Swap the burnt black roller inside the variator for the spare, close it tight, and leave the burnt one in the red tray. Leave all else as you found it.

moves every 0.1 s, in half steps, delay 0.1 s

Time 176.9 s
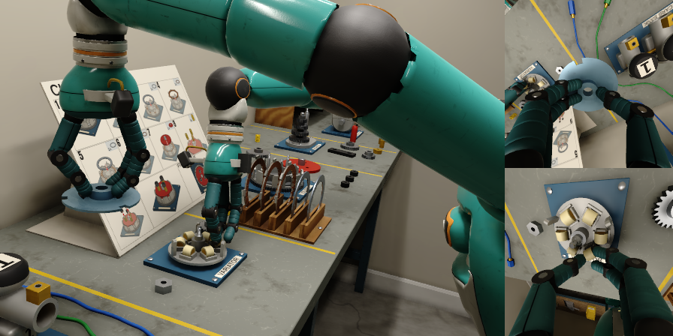C518 R496590434504596473535524591008t500487646i512514647m488510647e548537502 L458559396500600500414500448019t500519644i512483645m488483645e523511359

R498500506502500501500
R499500502508500500500
R501502496516500502500
R502502494522500504500
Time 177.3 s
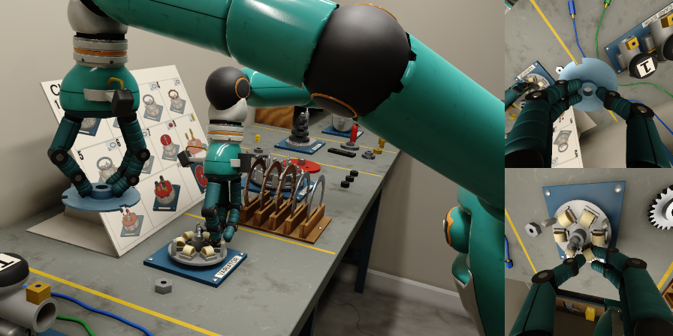C518 R496591435503597477535521591008t500487646i512514647m488510647e548536500 L458559396500600500414500448019t500519644i512483645m488483645e523511359

R500502492526500505500
R503506490528500503500
R503508490526500503500t500501500i500499500
R502504494516500502500
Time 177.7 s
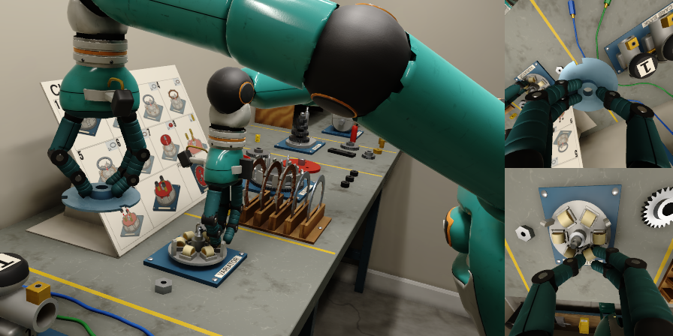C518 R496592434501600496534503594008t500487646i512514647m488510647e548534489 L458559396500600500414500448019t500519644i512483645m488483645e523511359

Rt500499500i500501500m500501500
Rt500498500i500502500m500503500
Rt500496500i500503500m500504500
hold
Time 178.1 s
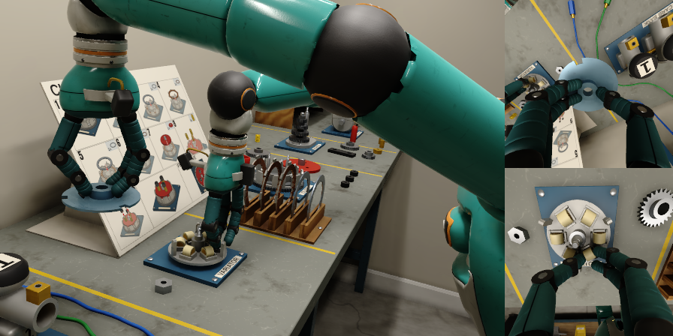C518 R496592434500600501535499594010t500486646i512515647m488512646e548534487 L458559396500600500414500448019t500519644i512483645m488483645e523511359

Rt500497500i500501500
Rt500497500
Ri500499500
Rt500497501
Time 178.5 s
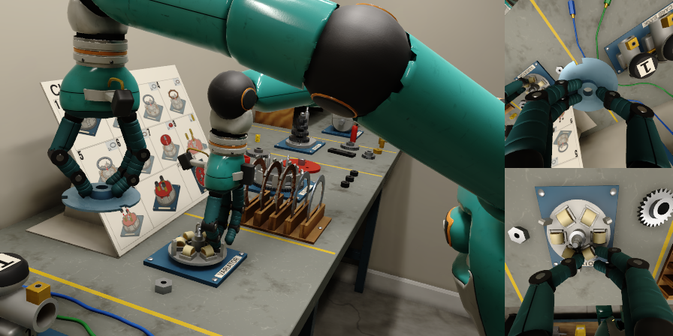C518 R496592434500600501535499594014t500485645i512517647m488514647e548534487 L458559396500600500414500448019t500519644i512483645m488483645e523511359

Rt500497501
hold
Rt500497501
hold
R499488498t500496501
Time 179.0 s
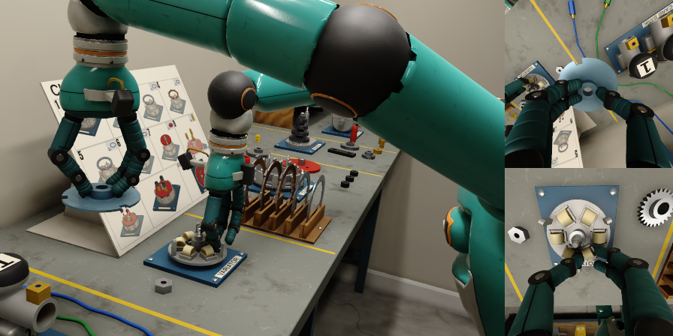C518 R496592434500600501535499594014t500484645i512516647m488514647e548534487 L458559396500600500414500448019t500519644i512483645m488483645e523511359

R499472498
R500462500t500498501
R502462501t500501500m500501500
R499474502
